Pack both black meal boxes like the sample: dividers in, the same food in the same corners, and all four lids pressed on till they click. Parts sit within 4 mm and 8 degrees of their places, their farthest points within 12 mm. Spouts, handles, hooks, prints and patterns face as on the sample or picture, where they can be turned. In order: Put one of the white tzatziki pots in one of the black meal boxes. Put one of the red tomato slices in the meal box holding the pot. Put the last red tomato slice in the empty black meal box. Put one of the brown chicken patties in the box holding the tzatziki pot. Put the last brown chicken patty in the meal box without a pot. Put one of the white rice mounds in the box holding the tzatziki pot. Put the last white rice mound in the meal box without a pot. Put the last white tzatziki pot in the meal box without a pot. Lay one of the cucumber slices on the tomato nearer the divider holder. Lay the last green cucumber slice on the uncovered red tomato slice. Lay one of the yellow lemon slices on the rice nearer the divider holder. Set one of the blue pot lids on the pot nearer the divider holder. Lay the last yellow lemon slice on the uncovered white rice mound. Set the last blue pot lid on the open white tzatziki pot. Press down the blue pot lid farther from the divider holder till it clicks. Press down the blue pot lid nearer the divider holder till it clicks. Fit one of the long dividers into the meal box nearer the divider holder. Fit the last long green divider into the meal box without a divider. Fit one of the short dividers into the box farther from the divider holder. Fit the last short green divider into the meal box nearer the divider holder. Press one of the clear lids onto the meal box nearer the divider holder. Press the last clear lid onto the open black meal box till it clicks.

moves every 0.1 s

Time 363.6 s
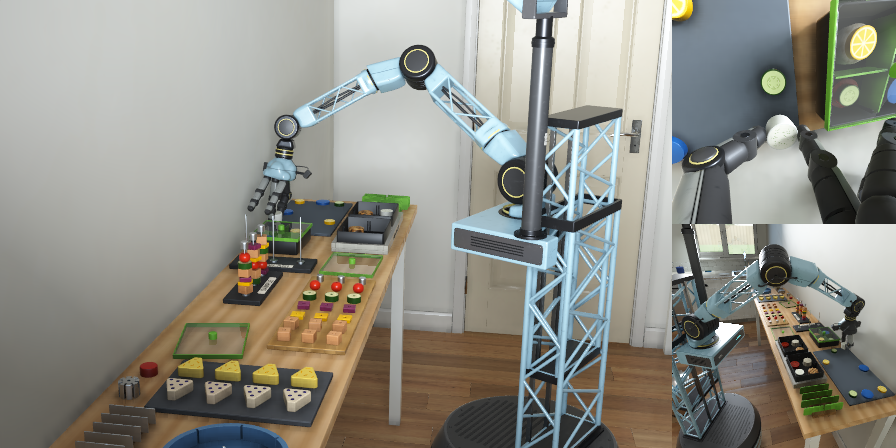C515 R454675949486598487464482408038t500465675i530625657m500526691r470624657e569558950

R501481499501501500500
R506471498501507500500
R513468495500514500500
R522479492499525499500
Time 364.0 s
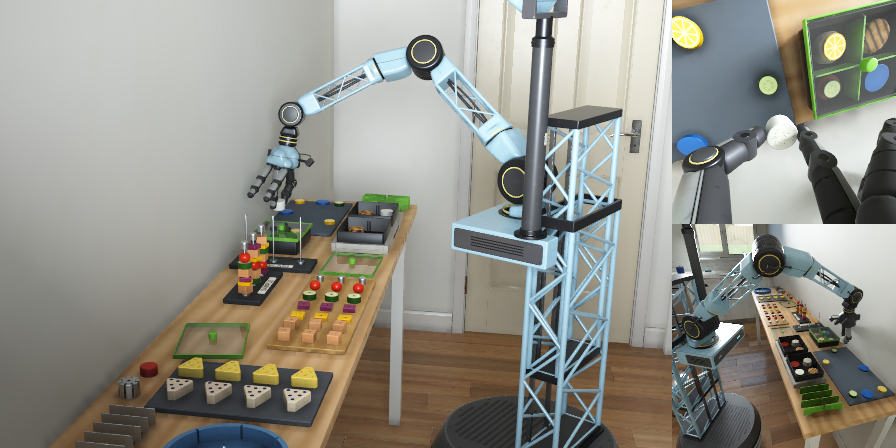C515 R458663947484598490450483415038t500465675i530625657m500526691r470624657e573550946

R529493490499535499500
R532499488499538499500
R534499489499538499500
R534500489499538499500
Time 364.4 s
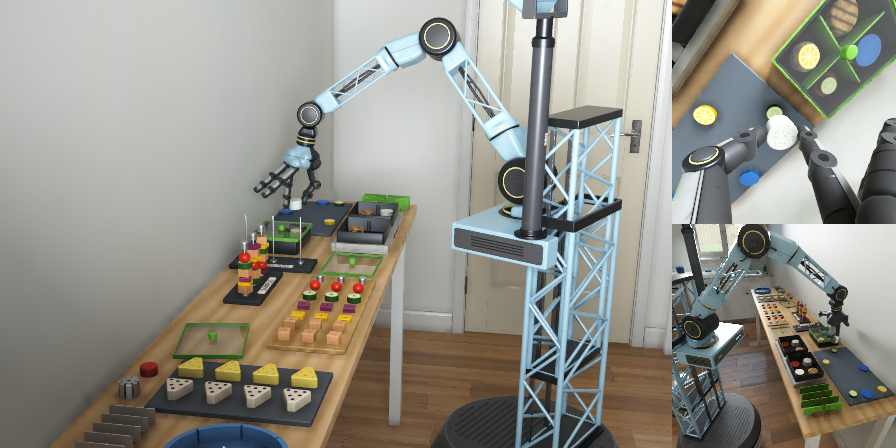C515 R472662943481598499411482457038t500465675i530625657m500526691r470624657e582535932

R532500488499539499500
R532500488499539499500
R533500489499538500500
R533500489499538500500
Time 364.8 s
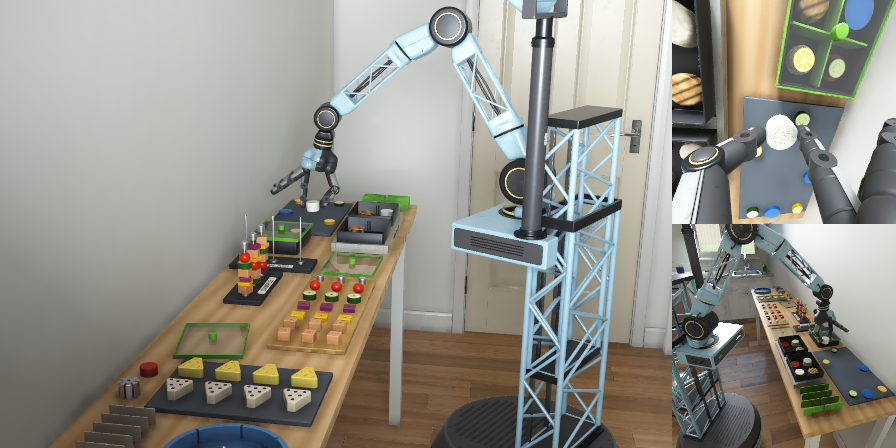C515 R486663938483598508403482514038t500465675i530625657m500526691r470624657e587525916

R532500488499539499500
R531500488499539499500
R532500489499538500500
R533500489499538500500
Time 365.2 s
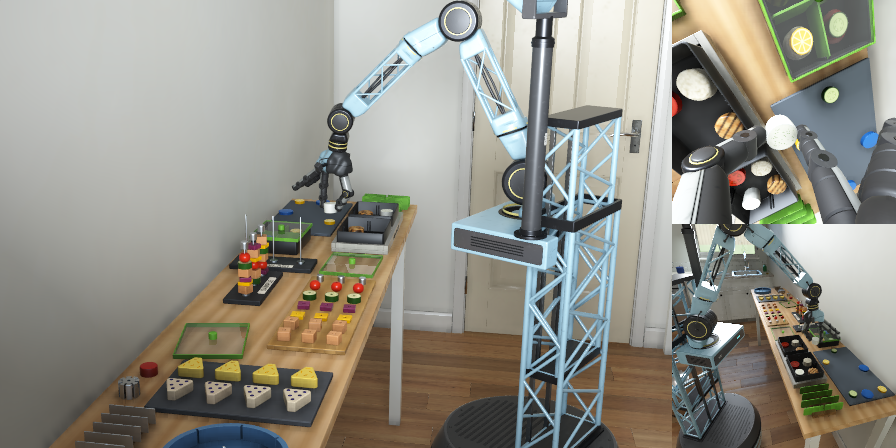C515 R501663934489598514428482567038t500465675i530625657m500526691r470624657e593519902

R532500488499539500500
R531501489499539500500
R531500489500539500500
R532500489500538500500
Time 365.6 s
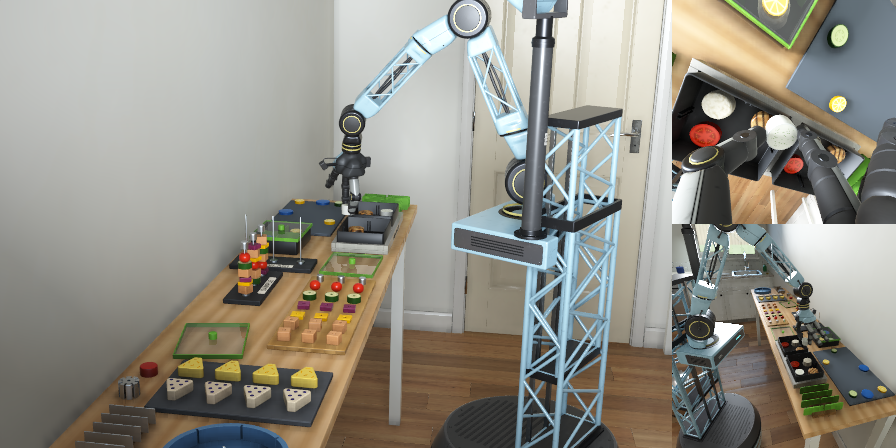C515 R515663929498598518478482596038t500465675i530625657m500526691r470624657e597516893

R532500489500538500500
R532501489499539500500
R531501490499539500500
R530501491500536500500
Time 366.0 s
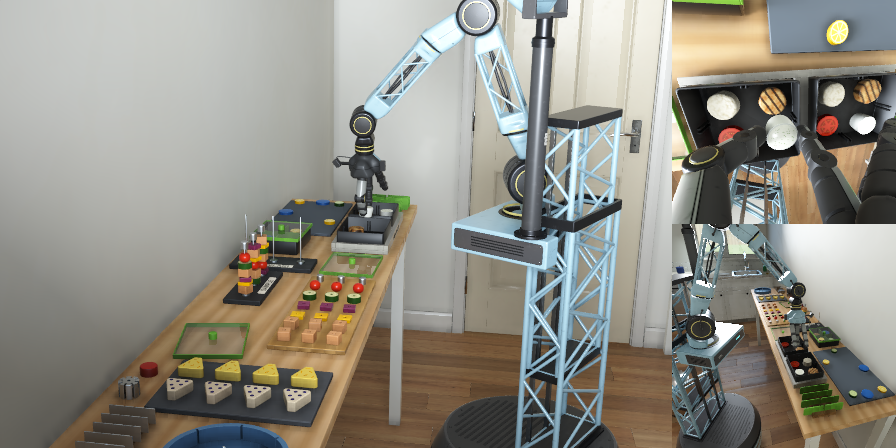C515 R529663924506599516535483592038t500465675i530625657m500526691r470624657e603514889

R527501491500533500500
R520505493500525500500
R512508496500515499500
R506506499500507499500
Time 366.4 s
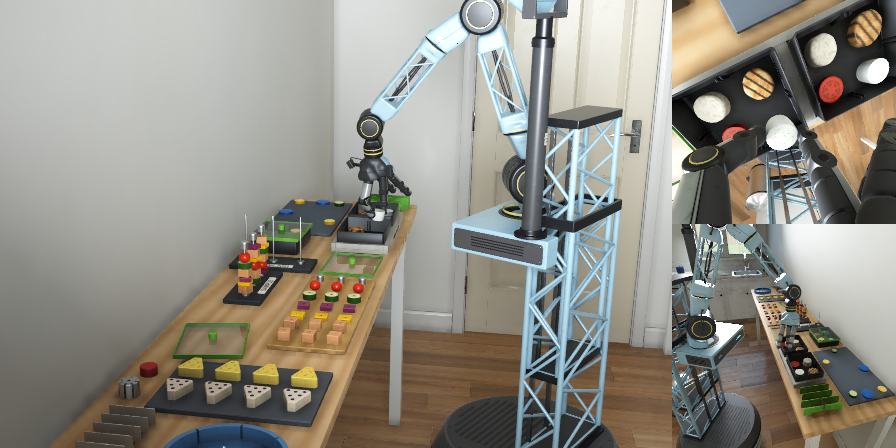C515 R537665922511598513563483576038t500465675i530625657m500526691r470624657e605513887

R502502500
hold
hold
hold
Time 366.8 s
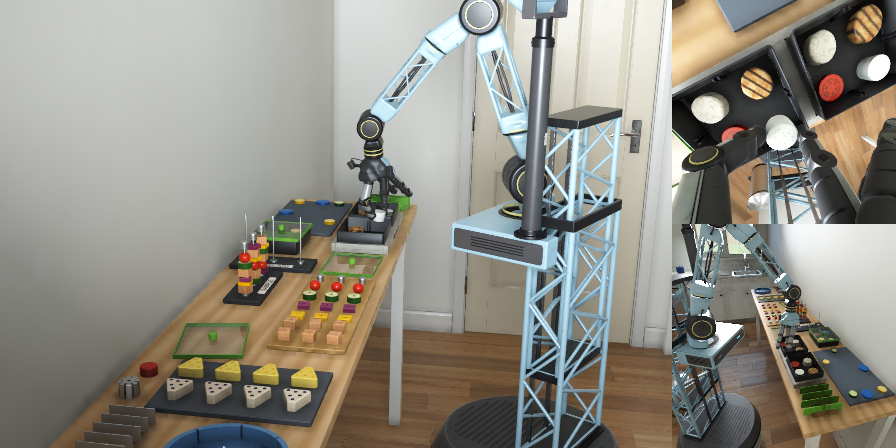C515 R537666922511598513563483575038t500465675i530625657m500526691r470624657e605513887

hold
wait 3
R500502500500504500500
R501506499500508500500
R501512499500508500500
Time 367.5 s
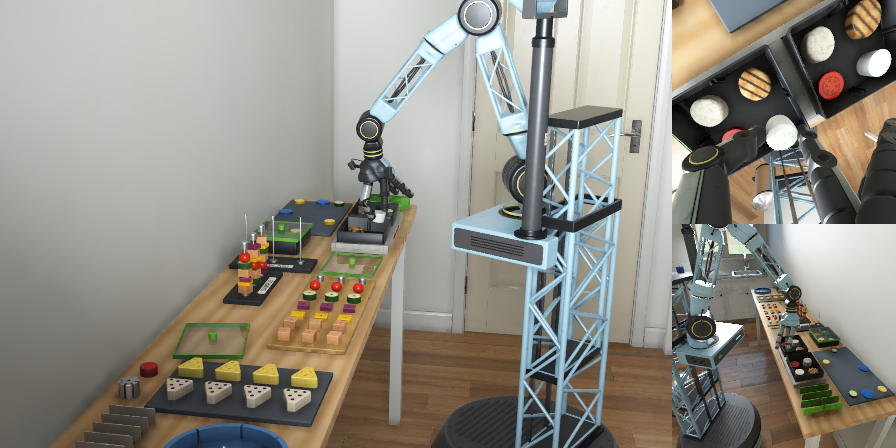C515 R537667922512598513568482572038t500465675i530625657m500526691r470624657e603514887

R501517500500506500500e485506504
R500521500e483507505
R500522501
R501518501
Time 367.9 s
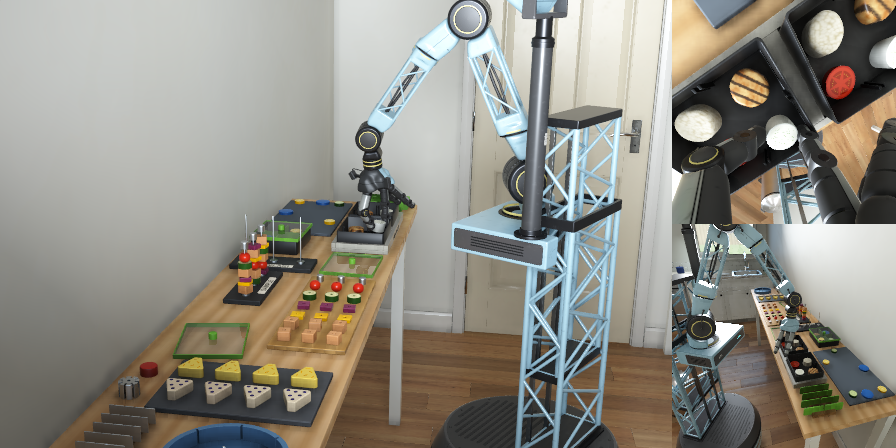C515 R538676922513598512571482568038t500465675i530625657m500526691r470624657e596517888

R501512501
R502505501
hold
hold
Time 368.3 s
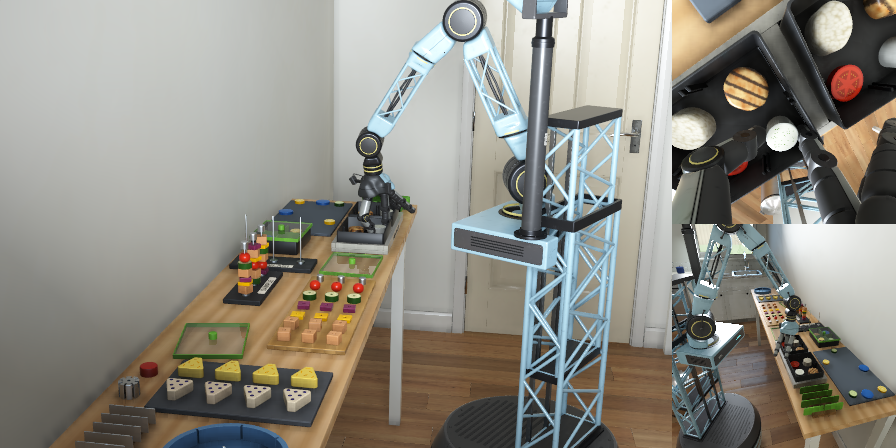C515 R538679922513598512571482568038t500465675i530625657m500526691r470624657e594518888

hold
Rt500494501m500499500
Rt500493501m500499500
Rt500493501m500499500
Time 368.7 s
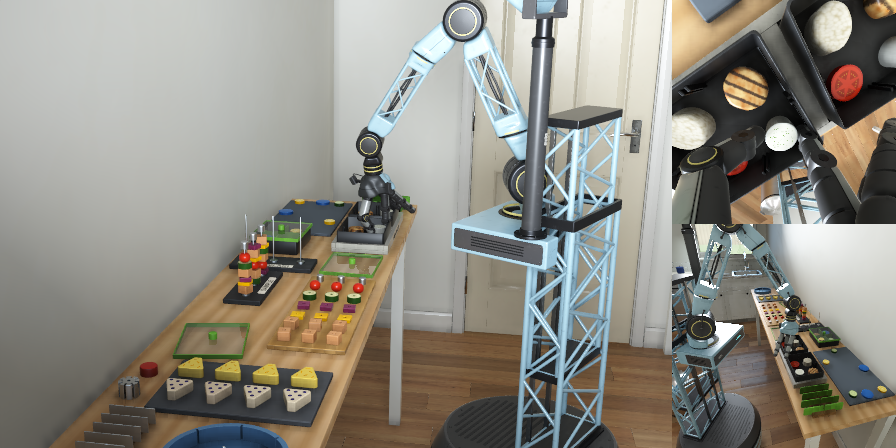C515 R538679922513598512571482568042t500461676i530625657m500526691r470624657e594518889

Rt500494500m500501500
Rm500501500
hold
Rt500497500
R500500500t500497500
Rt500497500
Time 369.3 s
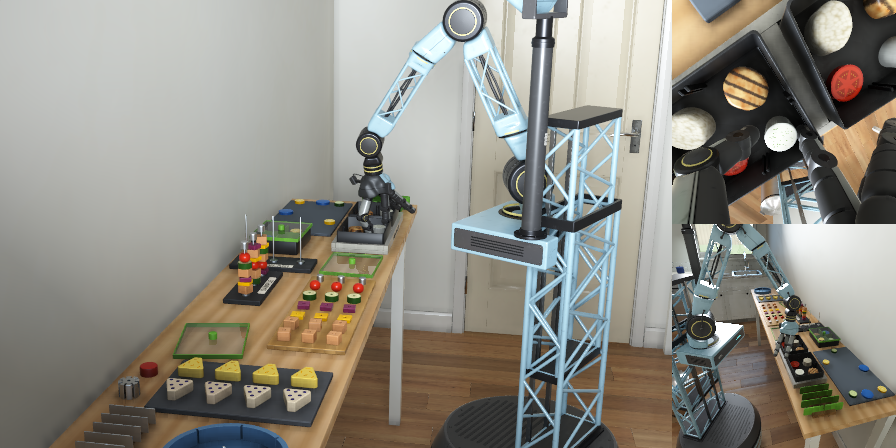C515 R538679922513598512571482568050t500454676i530625657m500527691r470624657e594518889

Rt500497500m500499500
hold
R500500500
hold
R498500498
R497500497
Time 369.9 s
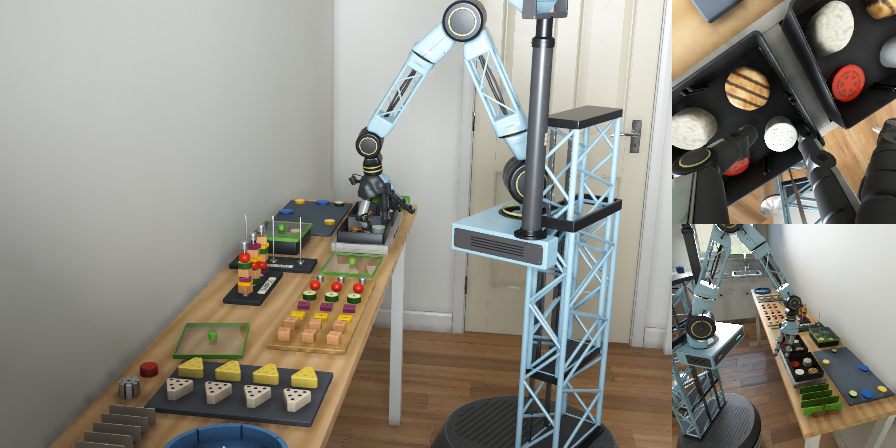C515 R537679922513598512571482568051t500452676i530625657m500526691r470624657e593518888

hold
hold
hold
R500493500
R501485501
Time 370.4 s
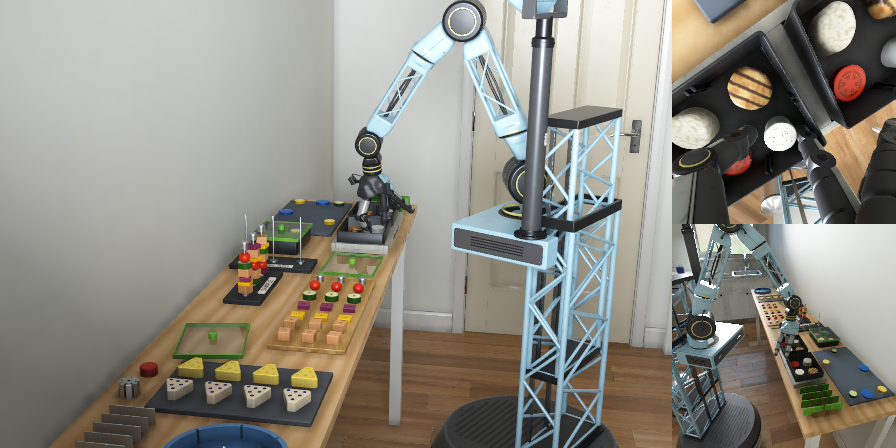C515 R537678921513598512571482568051t500452676i530625657m500526691r470624657e594517888

R502477501
R501473500
R500477500
R499483500
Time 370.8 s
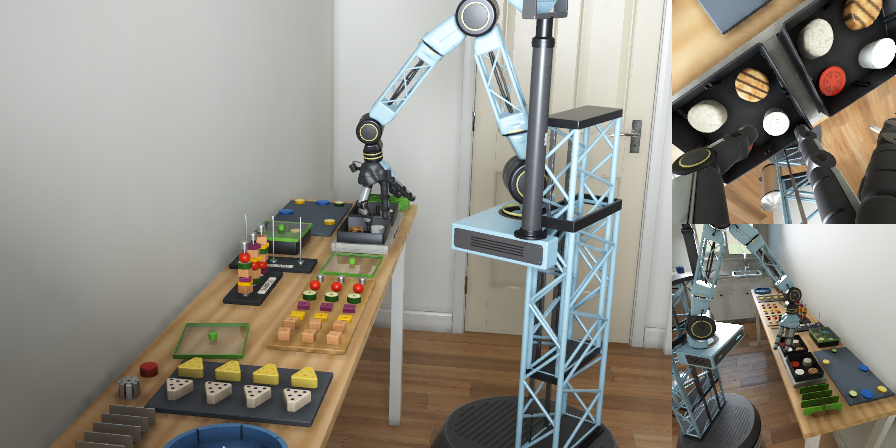C515 R538667921512598512571483568051t500452676i530625657m500526691r470624657e603514888

R499492500
hold
hold
hold
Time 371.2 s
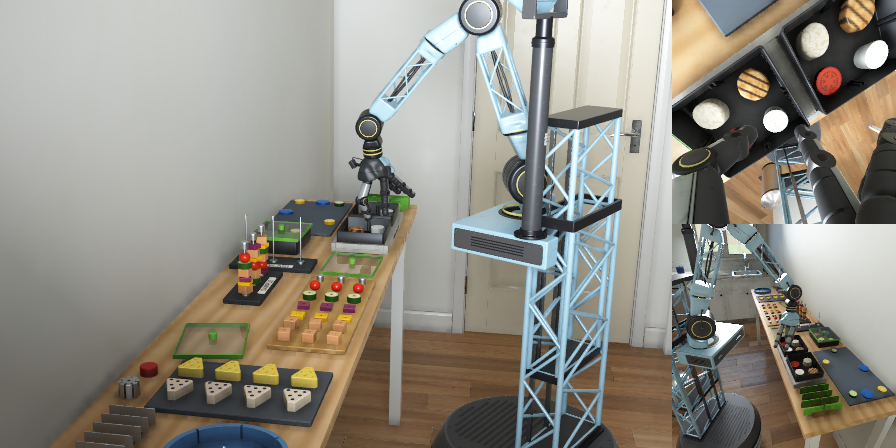C515 R537665921513598512571482568051t500452676i530625657m500526691r470624657e604513887

Ri500502498m500501500r500502498
Rt500493502m500510500
Rt500478504i500501499m500530498
Rt500465502m500544494r500501499
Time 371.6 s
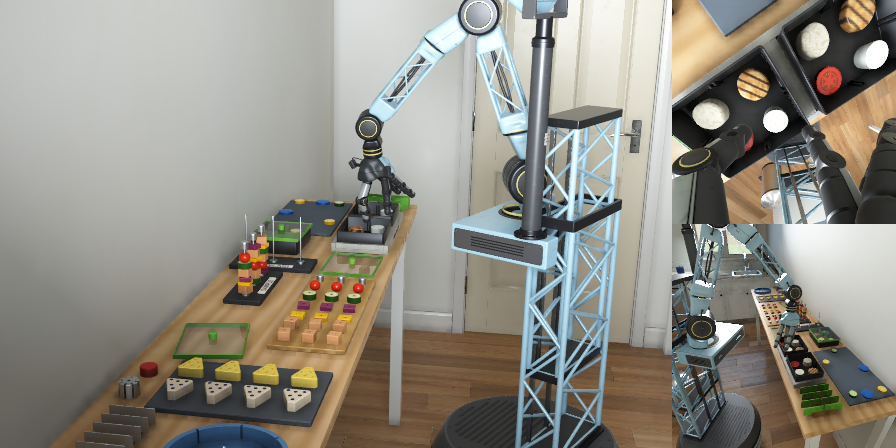C515 R537666921513598512571482568083t500438679i530624657m500544691r470624657e604513887

Rt500466499m500552488
Rt500476496i500501499m500536489
Rt500489497m500522491
Rt500494498
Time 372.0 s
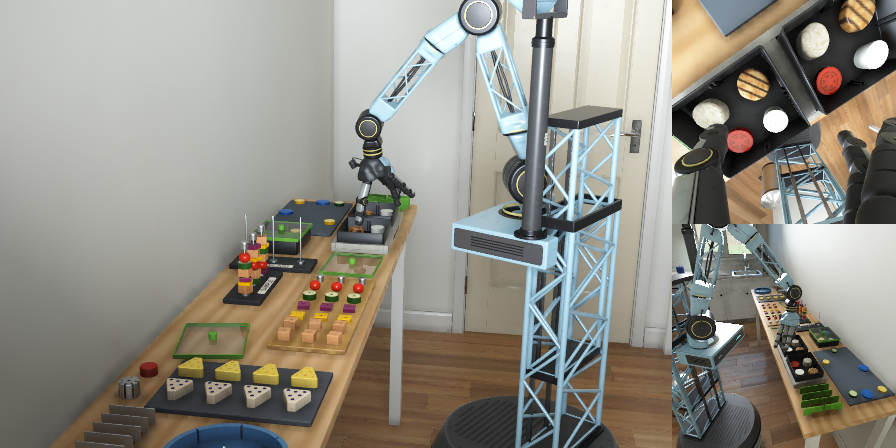C515 R537666921513598512571482568152t500410677i530624658m500588679r470624658e604513887

Rt500495498
R500499501t500500499i500501499m500499500r500501499
R499499504500497500500t500505499m500495500
R498500508500494500500t500508500m500492500
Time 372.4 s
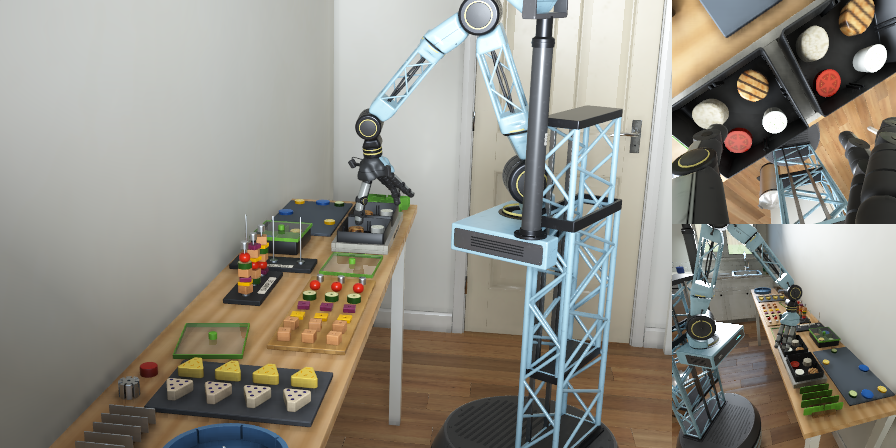C515 R537665923512598513569482570151t500412676i530623659m500586678r470623658e604513888

R497501512500491500500t500509500m500491500
R496500517500488501500t500510500m500490500
R494499522499484501500t500509500m500490500
R493499525499481501500t500507499m500490499
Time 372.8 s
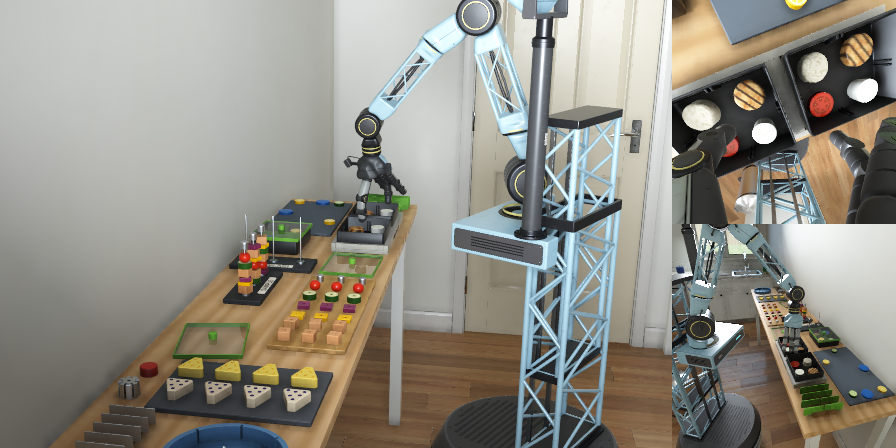C515 R535665931509599513553484583126t500423676i530623659m500573678r470623659e603514890

R492500528500479501500t500506499m500490499
R492500529500478501500t500506500m500489500
R492500530499478500500t500507500m500489500
R492501530499479500500t500508500m500489500
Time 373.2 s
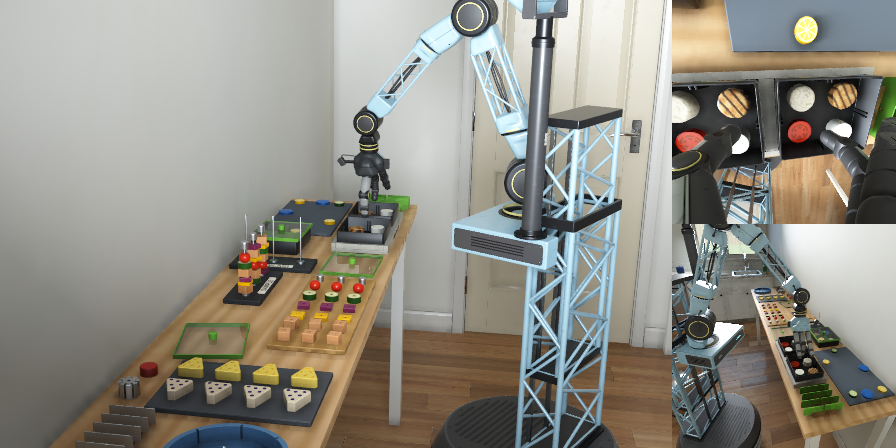C515 R531666943504599514523485596106t500430676i530623659m500559678r470623659e602515896

R492501530499478501500t500509500m500489500
R492499529500478501500t500509500m500489500
R492499530500478500500t500509500m500489500
R492500530499478500500t500509500m500489500
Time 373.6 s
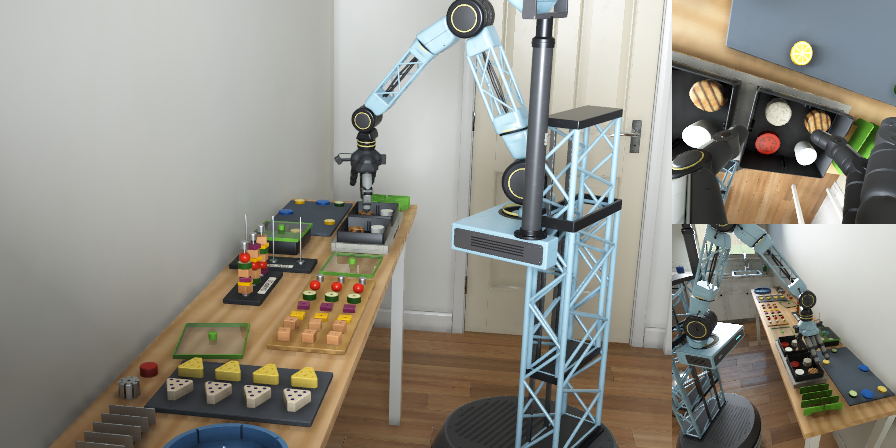C515 R527666956499599513489487599082t500440676i530623659m500546678r470623659e600517903

R491500530499478500500t500509500m500489500
R492500530499478500500t500509500m500488500
R492501530499478500500t500509500m500495500
R492500530499478501500t500510500m500495500
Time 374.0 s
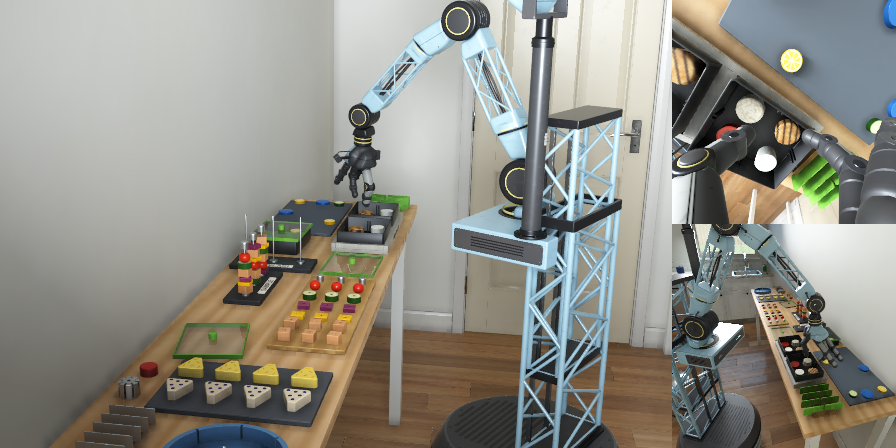C515 R523666969496599510457489589061t500450676i530623659m500535678r470623659e598519913

R492500530499478500500t500511500m500497500
R492500530500478500500t500512500
R491501530500478500500t500508500m500499500
R491500530499478500500t500510498i500500499m500483496r500500499
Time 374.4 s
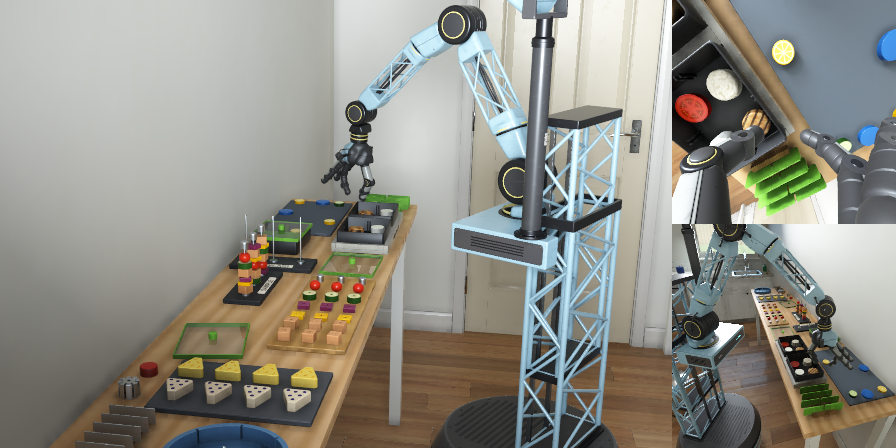C515 R519666982493600507429491570047t500462676i530623659m500532678r470623659e597523924

R492500530499478499500t500502499i500502498m500499500r500502498
R492500530500478499500t500503500
R491500529500478500500i500503497r500503497
R491500529500478500500i500505496r500505496
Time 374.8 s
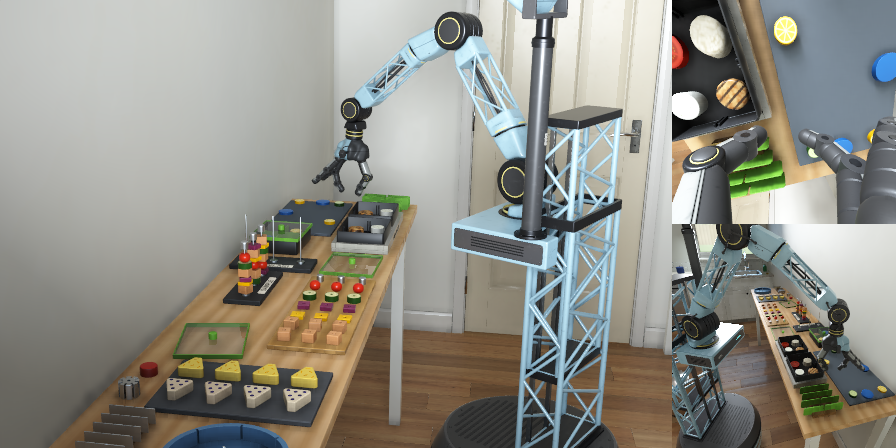C515 R515666995493600503410492542042t500465676i530621661m500530678r470621660e596529936

R491500530500478499500
R492500530500478499500
R492501530500478499500r500502498
R491501530500478499500
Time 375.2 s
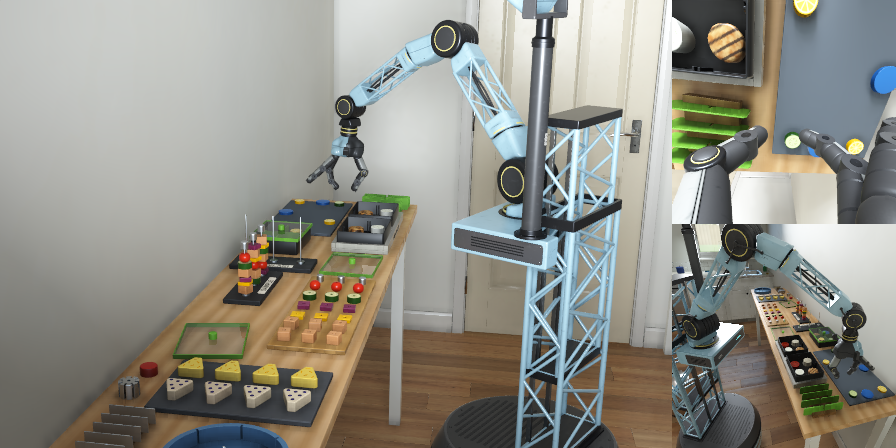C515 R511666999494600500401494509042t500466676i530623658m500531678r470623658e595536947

R491500530500478499500r500502498
R491501529500479499500
R492507526501481500500
R494515522501484500500
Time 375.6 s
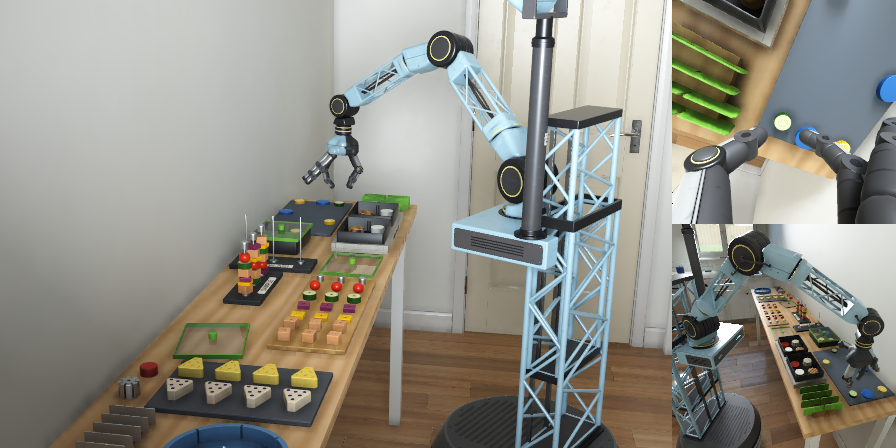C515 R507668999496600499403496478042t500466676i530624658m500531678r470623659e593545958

R496519513501490500500
R498519506501496500500
R500515501
R500511500500500500500
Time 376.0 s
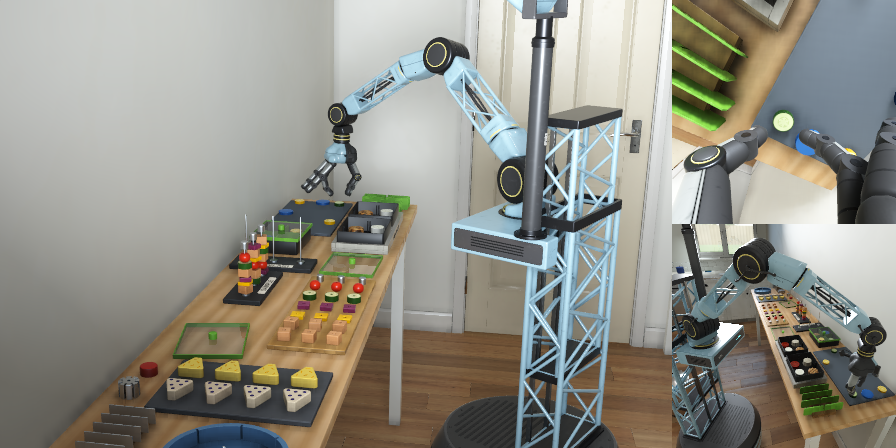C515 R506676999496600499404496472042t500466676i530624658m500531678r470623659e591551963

R500506500
hold
hold
hold
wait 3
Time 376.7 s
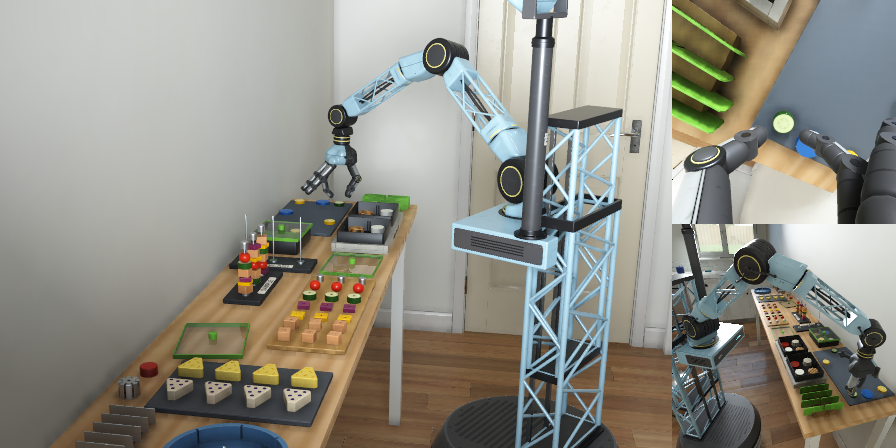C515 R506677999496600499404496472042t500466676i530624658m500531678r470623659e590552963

R501507497
R501514495e501504504
R501516497
R501513500
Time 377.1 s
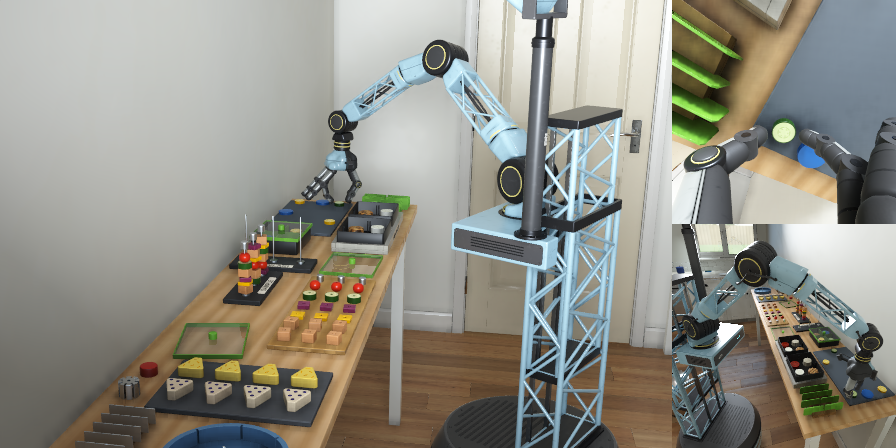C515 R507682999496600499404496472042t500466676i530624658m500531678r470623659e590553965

R500507500
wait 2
Rt500502500i500501499m500499500r500502498
Rt500505500m500496500
hold
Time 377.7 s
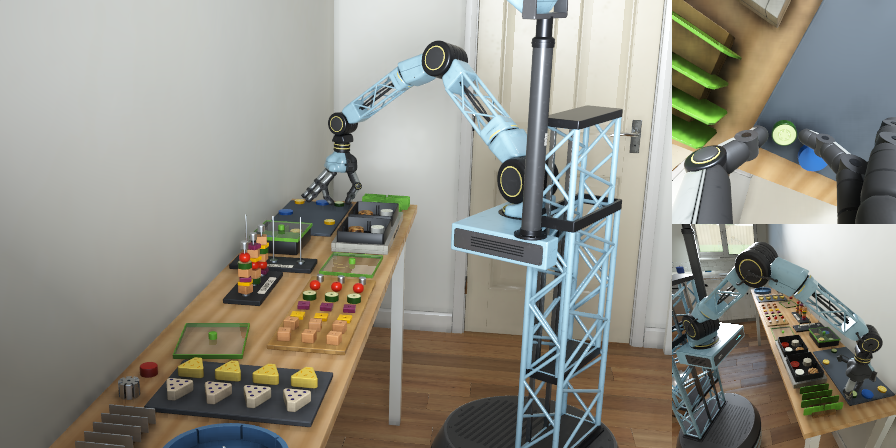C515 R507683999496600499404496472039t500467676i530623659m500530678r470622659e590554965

Rt500505500m500496500
Rt500505500m500496500
Rt500501500m500498500r500502498
Rt500503499i500499501m500495498r500499500
Ri500496503r500497503
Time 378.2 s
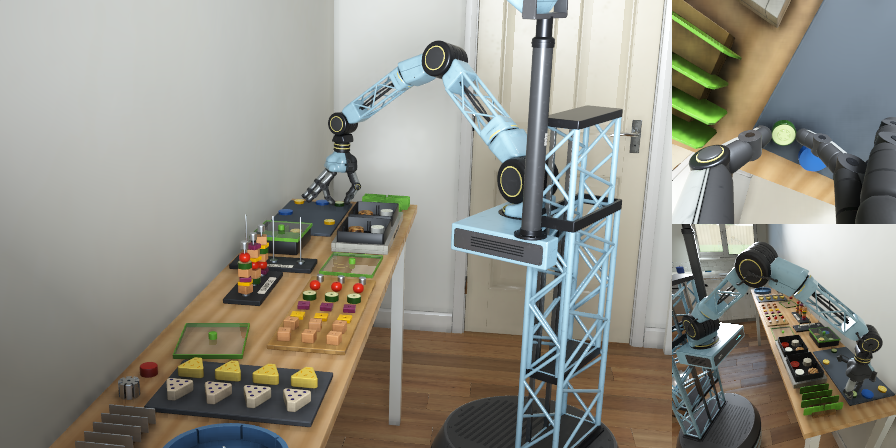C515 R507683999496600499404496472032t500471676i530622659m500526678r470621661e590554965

Rt500504499i500494505m500494499r500496503
Ri500495504r500497502
Ri500494505r500497502
Rr500494504
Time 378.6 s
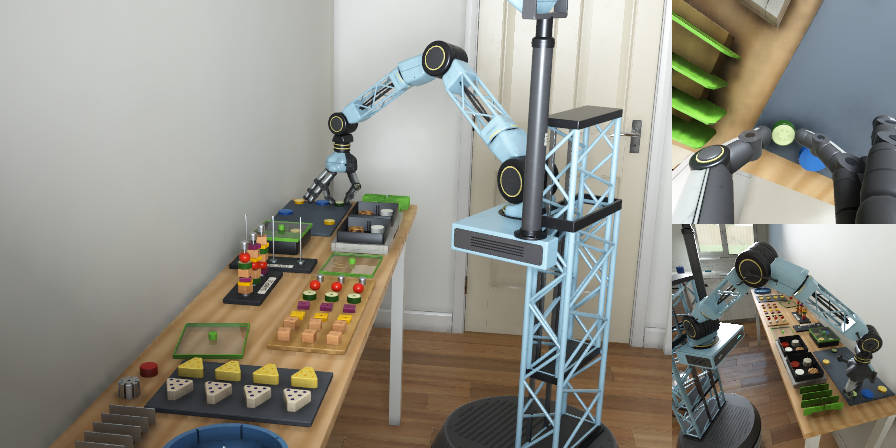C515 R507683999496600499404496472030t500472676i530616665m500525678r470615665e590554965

Ri500498502m500496499r500494504
R500500500r500494504
R500496500r500495503
R500492500
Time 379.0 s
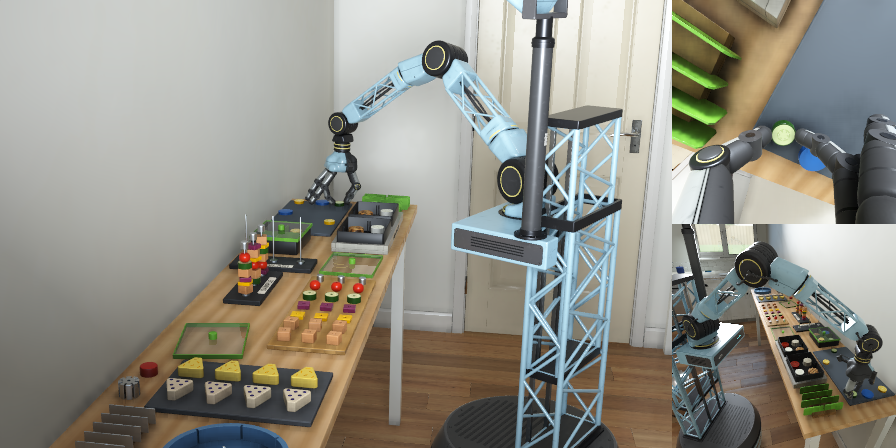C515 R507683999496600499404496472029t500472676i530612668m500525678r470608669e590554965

R500489500
R500489500t500503499m500496499r500498501
R500492500t500503500
Rt500499501i500513489m500503501r500518487
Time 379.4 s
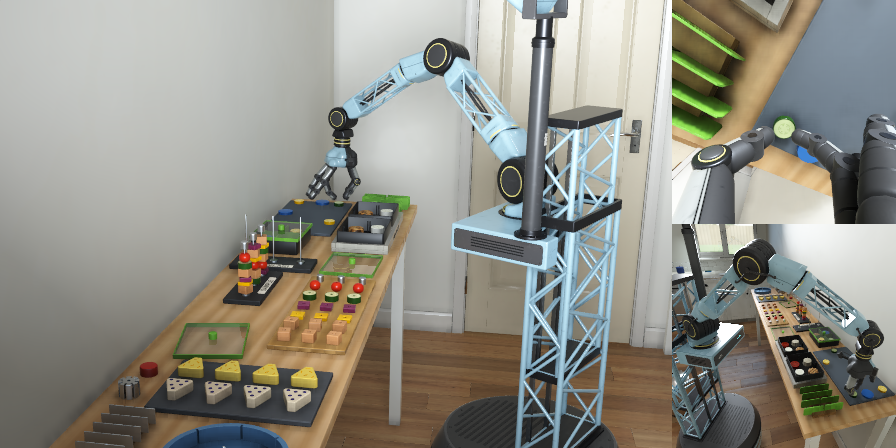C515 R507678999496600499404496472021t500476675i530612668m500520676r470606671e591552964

Rt500499501
Ri500512490r500514489
Rt500497501m500503501
Rt500494500m500506500
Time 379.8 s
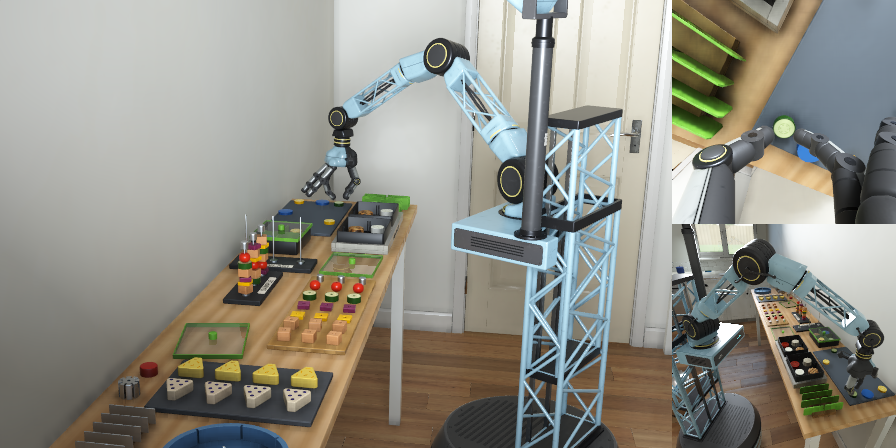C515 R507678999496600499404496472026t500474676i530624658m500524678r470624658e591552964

Rt500492500i500501499m500508500
hold
hold
hold
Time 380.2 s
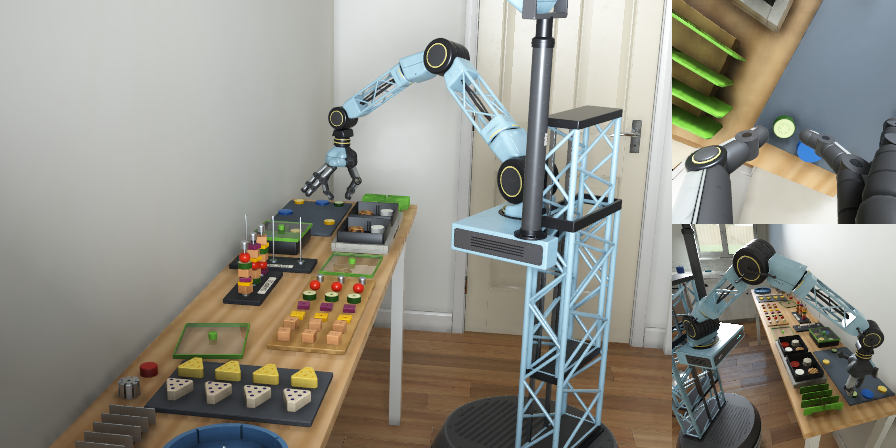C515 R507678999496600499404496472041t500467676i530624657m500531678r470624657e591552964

hold
hold
R500490500
R500480500500498500500
R500478500500488500500
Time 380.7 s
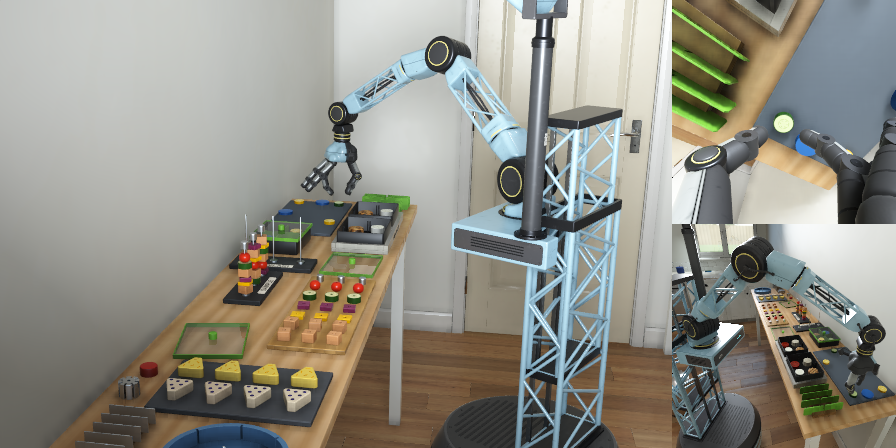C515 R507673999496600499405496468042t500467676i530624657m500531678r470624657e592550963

R500483500500477500500
R500492500500469500500
R500498499500465500500
R500501500500464500500
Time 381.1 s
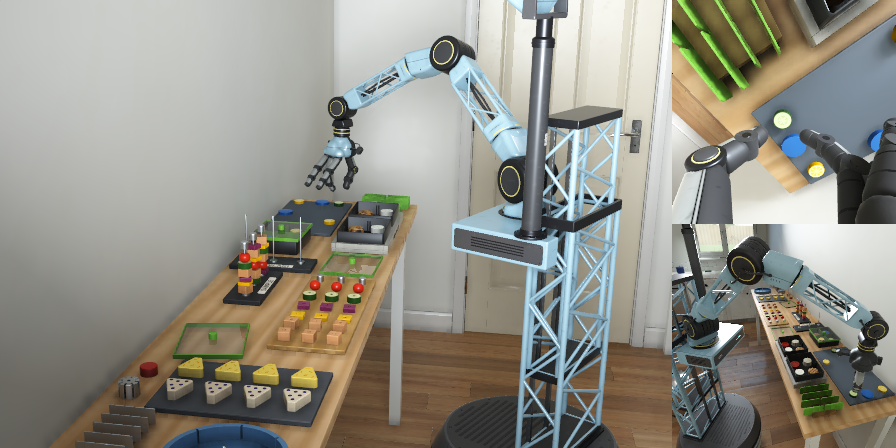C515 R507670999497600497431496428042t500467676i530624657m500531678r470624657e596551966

R500501501500464500500
R500504500500466500500
R500509499500470500500
R499515499500481500500
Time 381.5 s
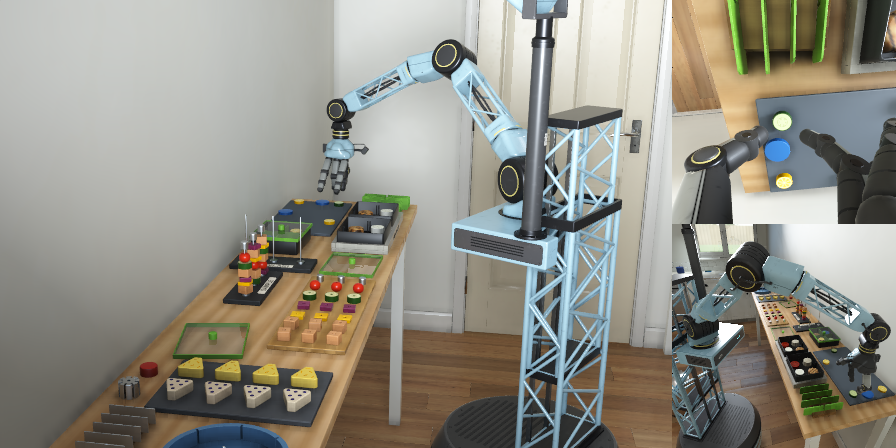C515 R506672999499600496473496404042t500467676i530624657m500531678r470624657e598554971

R500518500500491500500
R500513500
hold
hold
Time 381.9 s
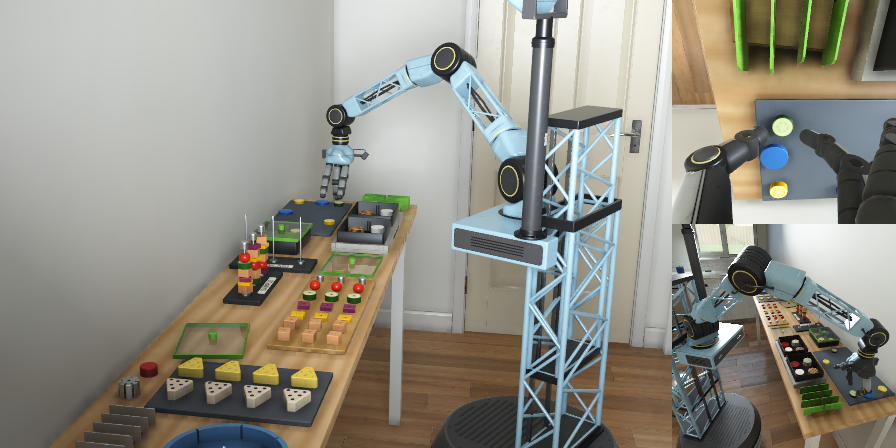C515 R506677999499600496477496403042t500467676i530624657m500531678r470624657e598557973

hold
hold
hold
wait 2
R500508500
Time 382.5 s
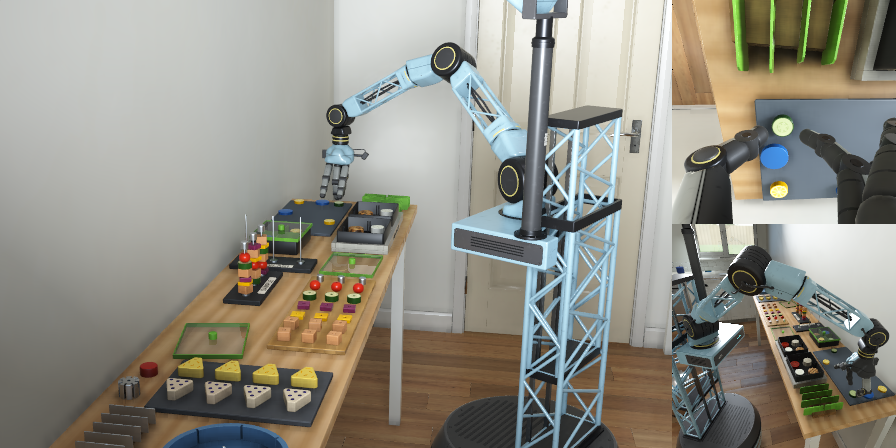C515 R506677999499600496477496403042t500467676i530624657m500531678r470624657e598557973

R499515501
R499517501
R500513500
R500506500
